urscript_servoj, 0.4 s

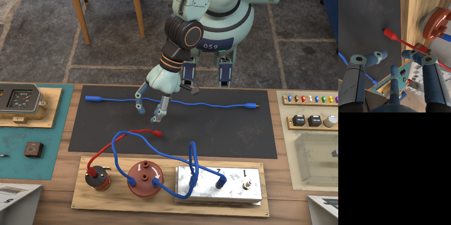R joints 22 14 127 36 -8 -15, 460 -222 93, 52 -34 -79, 56 -56 61, 36, tips 0 -26 147, 22 13 147, -23 12 147. Torso joints 255. Base. Camera 811 -148 772, -46 -3 -89, -4 100 -1
servoj([0.3754, 0.2446, 2.2173, 0.6210, -0.1428, -0.2563])
rq_move(190)
set_thumb([0.000, -0.026, 0.147])
set_index([0.022, 0.013, 0.147])
set_middle([-0.023, 0.012, 0.147])
set_torso([0.255])
set_base([0.000, 0.000, 0.0000])

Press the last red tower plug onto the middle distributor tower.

servoj([0.2890, 0.2728, 2.3331, 0.4902, -0.4045, -0.7861])
set_index([0.023, 0.014, 0.147])
set_base([0.000, 0.000, -0.0003])
